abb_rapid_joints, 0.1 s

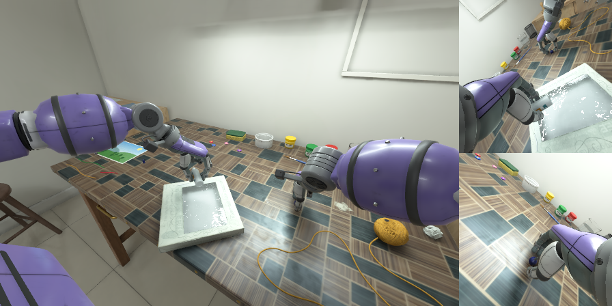R joints 136 4 -118 72 -110 49 -109, 659 71 754, 0 0 -100, 98 20 0, 34, tips 16 23 124, 23 73 125, 7 72 125, -10 40 64. L joints -24 101 58 101 107 -50 -23, 533 353 822, 1 1 -100, -80 60 0, 17, tips 15 -30 125, 24 -61 125, 7 -61 125, -10 -43 56. Torso joints 247. Camera 210 46 1153, 75 44 -50, 51 -86 0
T_ROB_R: MoveAbsJ [136.4,4.3,-118.0,72.3,-109.7,48.5,-108.5], vmax, fine, tool0;
T_ROB_R: g_MoveTo 34.2;
T_ROB_R: Set_thumb [15.5,23.3,123.9];
T_ROB_R: Set_index [23.2,73.0,124.8];
T_ROB_R: Set_middle [6.6,71.9,124.7];
T_ROB_R: Set_ring [-10.0,40.0,64.1];
T_ROB_L: MoveAbsJ [-24.1,100.6,57.7,100.7,107.0,-49.9,-23.1], vmax, fine, tool0;
T_ROB_L: g_MoveTo 16.7;
T_ROB_L: Set_thumb [15.1,-29.6,124.7];
T_ROB_L: Set_index [24.1,-61.4,125.1];
T_ROB_L: Set_middle [7.0,-61.1,124.6];
T_ROB_L: Set_ring [-9.9,-42.8,55.7];
Set_torso [246.5];

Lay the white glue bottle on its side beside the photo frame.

T_ROB_R: MoveAbsJ [137.4,4.7,-117.5,73.0,-108.8,49.2,-109.2], vmax, fine, tool0;
T_ROB_R: g_MoveTo 26.9;
T_ROB_R: Set_thumb [15.5,30.2,123.0];
T_ROB_R: Set_index [23.2,69.8,124.4];
T_ROB_R: Set_middle [6.1,68.7,124.3];
T_ROB_R: Set_ring [-10.0,40.3,65.7];
T_ROB_L: MoveAbsJ [-25.2,100.6,56.8,100.7,106.9,-48.1,-23.5], vmax, fine, tool0;
T_ROB_L: g_MoveTo 1.9;
T_ROB_L: Set_thumb [18.1,-58.6,113.6];
T_ROB_L: Set_index [22.1,-49.9,121.2];
T_ROB_L: Set_middle [5.5,-45.1,116.7];
T_ROB_L: Set_ring [-9.9,-42.9,55.6];
